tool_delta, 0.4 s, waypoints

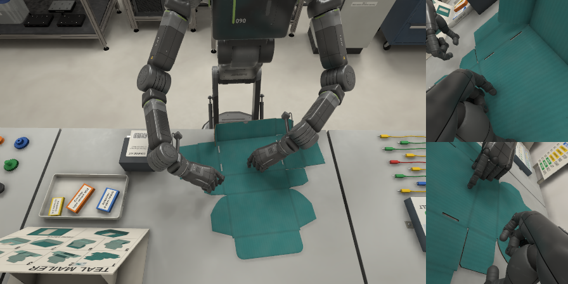R -29 848 333, 14 98 -10, 98 -15 -10, 26, tips 16 18 106, 16 75 107, 6 43 74, -10 40 66, -21 40 60. L 168 874 424, -1 100 0, 98 1 17, 52, tips 16 0 124, 14 -91 125, 6 -44 72, -10 -41 65, -21 -39 58. Base. Camera 1740, -1 86 51, 100 2 0

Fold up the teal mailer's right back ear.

R490497541503499500500t500500500i499500500m500500500r500500500l500500500 L502503514499501500499t499498500i501499500m500500500r500500500l500500500 B500500500
